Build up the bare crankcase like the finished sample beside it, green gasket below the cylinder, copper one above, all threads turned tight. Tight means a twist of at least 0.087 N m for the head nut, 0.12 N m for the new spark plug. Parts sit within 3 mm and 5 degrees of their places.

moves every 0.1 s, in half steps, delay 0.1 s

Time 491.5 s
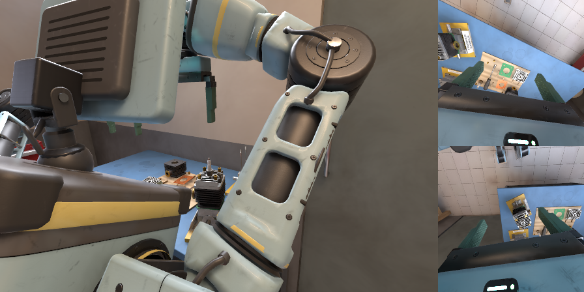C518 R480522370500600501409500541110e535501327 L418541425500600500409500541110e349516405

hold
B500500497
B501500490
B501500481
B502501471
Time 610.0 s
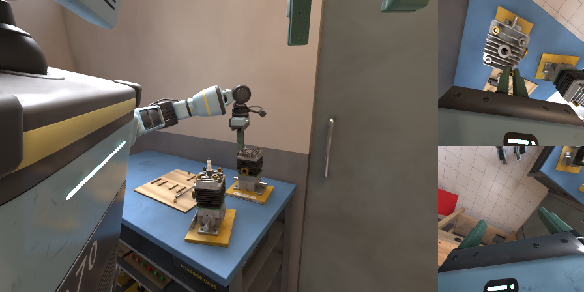C518 R523492299500600500485500599110e514475232 L519569461500600499466499406009e444530450

L500508500
L500508500
L500510500
hold
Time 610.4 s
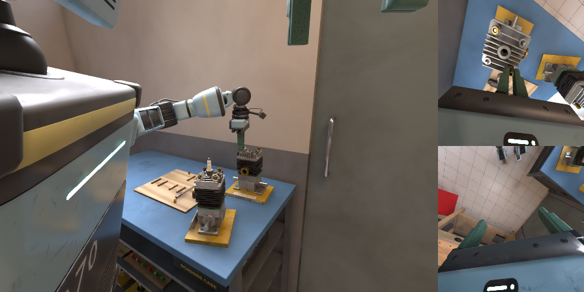C518 R523492299500600500485500599110e514475232 L519571461500600499466499406009e444531450

hold
L500504500502500501500
hold
hold
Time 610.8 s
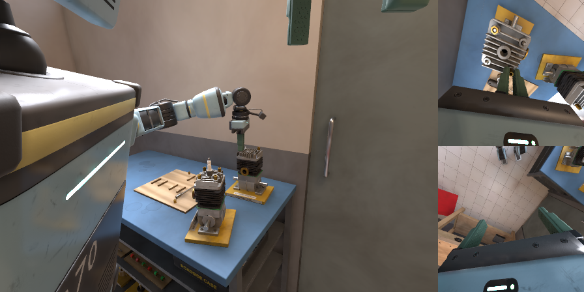C518 R523492299500600500485500599110e514475232 L519572461500600500466500406009e444531450

L500504500500544500500
L500504500500590500500
L500504500499608502500
L502504501499610502500
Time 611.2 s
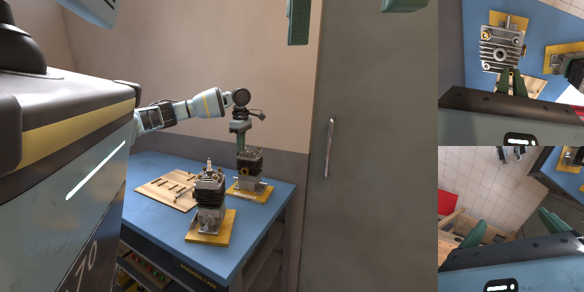C518 R523492299500600500485500599110e514475232 L519572461500600500430500428009e444531450

L502504501500610500500
L502504501498610499500
L502504501499610502500
L502504501499610502500e500494500
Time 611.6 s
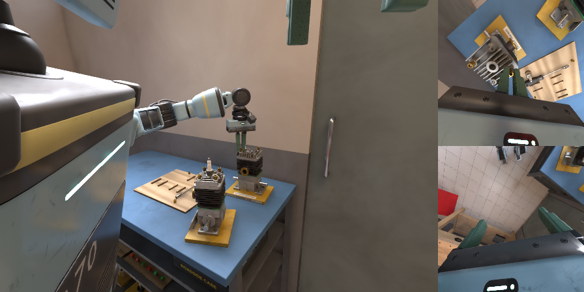C518 R523492299501600500485500599110e514475232 L519572461500600500400500502009e444531450

L502504501500610500500
L502504501498608499500
L502504501499608502500
L502504501499610502500
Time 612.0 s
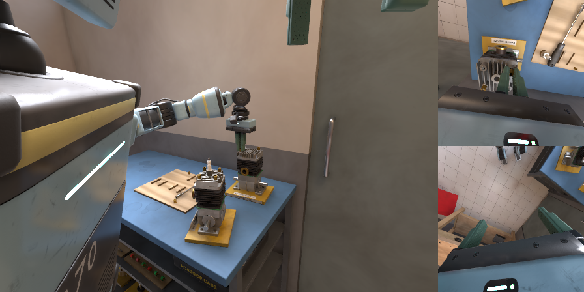C518 R523492299501600500485500599110e514475232 L519572461500600500433500574009e444531450

L503504502500610500500
L503504502500610500500
L502504501500610500500
L503504499498610499500
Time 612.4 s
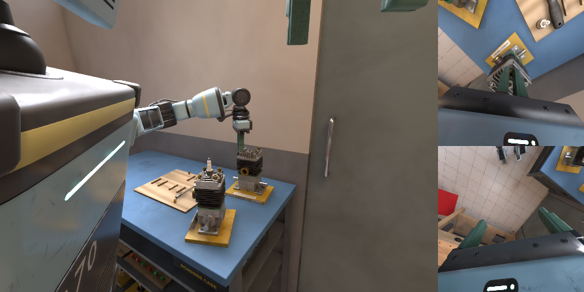C518 R523492299501600500485500599110e514475232 L519572461500600500508500600009e444531450

L503504499499610502500e500494500
L503504499499610502500
L503504499497610501500
L503504499498610499500
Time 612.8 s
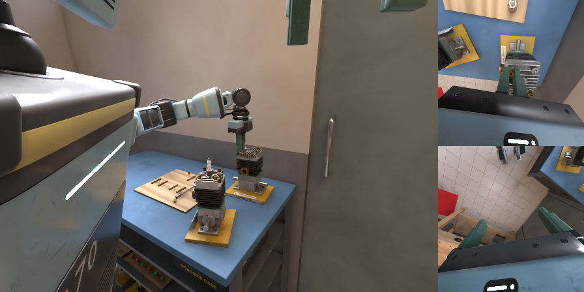C518 R523492299501600500485500599110e514475232 L519572461500600500579500562009e444530450

L503502499498610499500
L503502499500610500500
L503502499500608500500
L501502498499608502500
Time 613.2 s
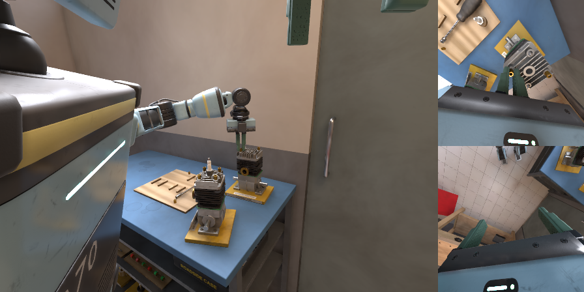C518 R523492299501600500485500599110e514475232 L519572461500600500600500495009e444531450

L501502498499608502500
L501502498497610501500e500494500
L500502500497610501500
L500502500498600499500
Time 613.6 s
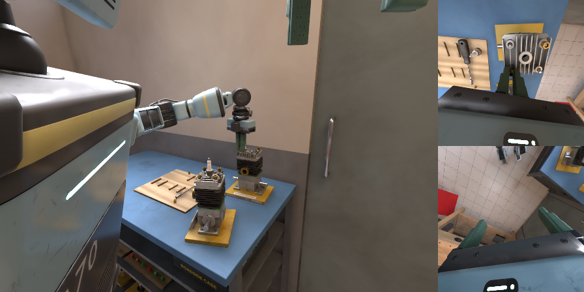C518 R523492299501600500485500599110e514474232 L519572461500600500556500417009e444530450

L500502500500562500500
L500502500500522500500
hold
L500502500500500500500
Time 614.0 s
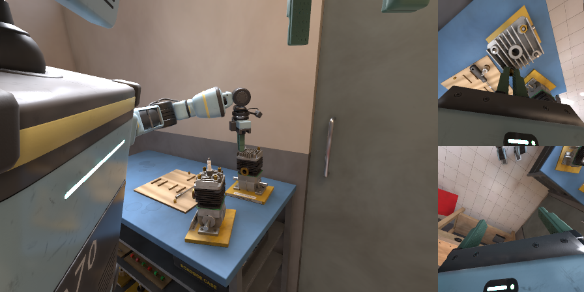C518 R523492299500600500485500599110e514474232 L519572461500600500521500402009e444530450

hold
L500502500500500500510
L500502500500498500508
L500502500500498500500
hold
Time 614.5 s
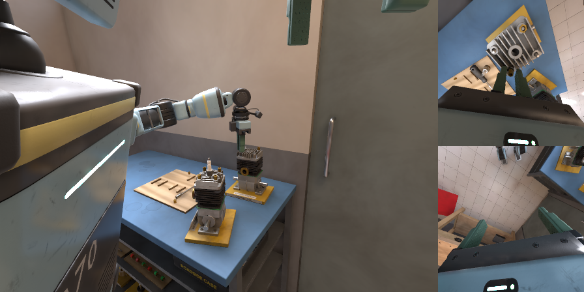C518 R523492299500600500485500599110e514474232 L519572461500600500521500402017e444530450

L500498500500492500500
L500498500500456500500
L500500500500416500500
L500502500500396500500
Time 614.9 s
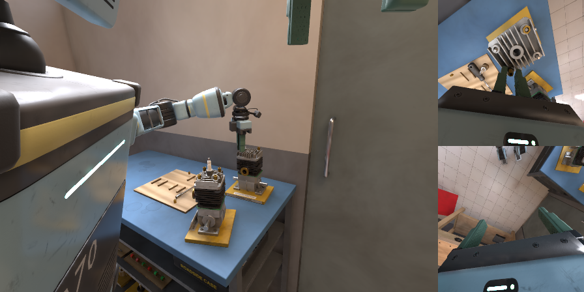C518 R523492299501600500485500599110e514474232 L519572461500600500543500409017e444530450

L500502500502392501500
L500500500502394501500
L502498501501394498500e497494501
L500500500501394498500
